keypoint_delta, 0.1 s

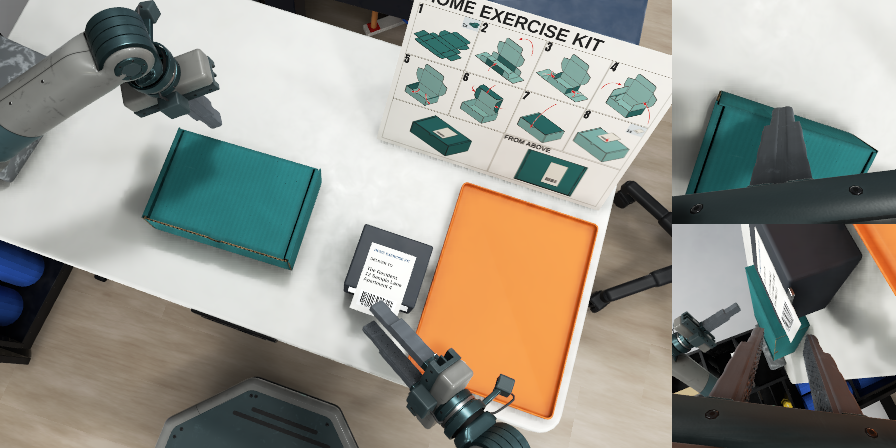R 63 935 103, -61 29 74, -17 87 -47, 44. L -203 901 430, 24 97 8, 94 -25 23, 0. Base. Camera 1767, 0 96 27, 100 0 0

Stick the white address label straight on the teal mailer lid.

R500505514501500500501499500 L500500500504499501496501499 B500500500
